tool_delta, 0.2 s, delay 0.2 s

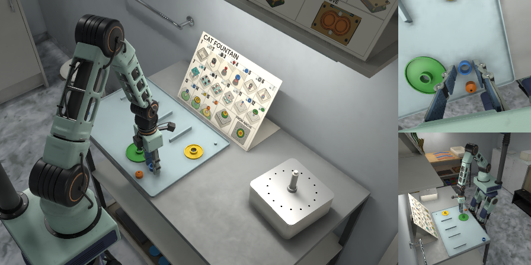R -176 1176 976, 0 100 0, 56 0 -83, 42. Base. Camera 1205, -1 72 69, 100 1 0

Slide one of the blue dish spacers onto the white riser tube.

R500500500500500500476 B500500500
